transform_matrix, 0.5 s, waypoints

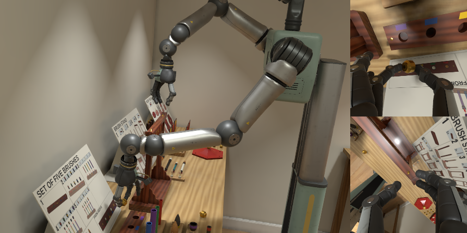R 556 17 403, -1 0 -100, 82 -57 -1, 30, tips 0 -25 145, 23 23 147, 0 23 147, -23 102 129. L 613 391 95, 11 -12 -99, 24 97 -9, 22, tips 0 21 144, 23 -77 145, 0 -19 147, -23 -82 144. Base. Camera 283 1555 743, 13 -96 -25, -98 -16 9
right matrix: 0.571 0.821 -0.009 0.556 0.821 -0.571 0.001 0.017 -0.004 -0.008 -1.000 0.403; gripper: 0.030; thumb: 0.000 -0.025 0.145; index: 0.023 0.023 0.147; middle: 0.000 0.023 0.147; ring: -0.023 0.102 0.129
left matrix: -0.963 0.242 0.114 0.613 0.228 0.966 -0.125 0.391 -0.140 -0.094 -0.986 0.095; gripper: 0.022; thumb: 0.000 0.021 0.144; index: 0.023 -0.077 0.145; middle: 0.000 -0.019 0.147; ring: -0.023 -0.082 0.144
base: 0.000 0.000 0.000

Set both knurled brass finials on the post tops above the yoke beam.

right matrix: 0.571 0.821 -0.008 0.555 0.821 -0.571 0.001 0.017 -0.003 -0.007 -1.000 0.404; index: 0.023 0.023 0.146
left matrix: -0.898 0.259 0.357 0.605 0.229 0.966 -0.124 0.397 -0.377 -0.030 -0.926 0.118; gripper: 0.007; thumb: 0.000 0.011 0.141; index: 0.023 -0.078 0.145; middle: 0.000 -0.003 0.141
